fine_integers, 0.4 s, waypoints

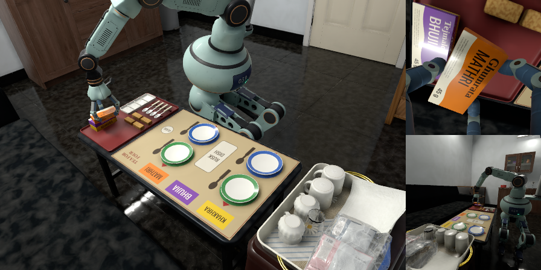R -298 -552 529, -1 -1 -100, 97 -23 -1, 70, tips 0 -46 147, 36 21 146, -35 21 146. Base. Camera 798 -1058 1240, -56 56 -62, 75 66 -8
-29783,-55233,52891,24626,19446,-245,6981,0,-4608,14679,3566,2110,14637,-3527,2128,14624,0,0,0

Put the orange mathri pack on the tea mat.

-17792,-57631,51513,28251,13634,-108,5497,0,-3830,14577,3220,1493,14536,-3194,1671,14556,27,-52,-4
